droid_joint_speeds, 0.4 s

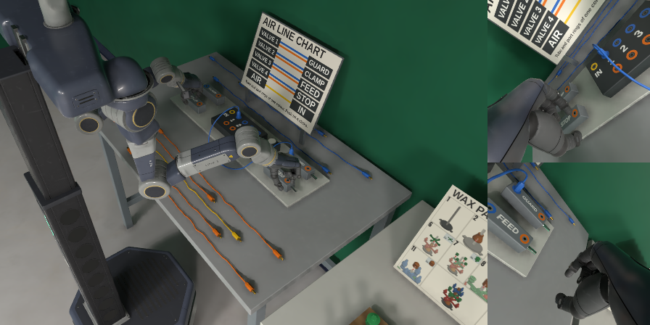R joints -12 11 44 106 1 -73 -38, 456 -391 994, 2 -28 -96, 100 -3 3, 16, tips 15 25 124, 15 69 126, 6 43 74, -10 41 66, -21 39 59. L joints -34 5 11 109 -29 -81 14, 457 148 996, 5 28 -96, -100 -2 -6, 16, tips 15 -25 124, 15 -69 125, 7 -43 74, -10 -40 66, -22 -39 60. Torso joints 731. Base. Camera -221 -1030 1980, 45 56 -70, 79 -61 1

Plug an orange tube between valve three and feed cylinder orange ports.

[0.01, -0.77, -0.01, 0.31, -0.05, 0.59, -0.08, 0.83, 0.000, 0.000, 0.000, 0.000, 0.000, 0.000, 0.000, 0.000, 0.000, 0.000, 0.000, 0.000, 0.000, 0.000, 0.000, -0.24, -0.46, -0.28, 0.21, -0.68, -0.27, 0.15, 0.83, 0.000, 0.000, 0.000, 0.000, 0.000, 0.000, 0.000, 0.000, 0.000, 0.000, 0.000, 0.000, 0.000, 0.000, 0.000, 0.000, 0.000, 0.000, 0.000]
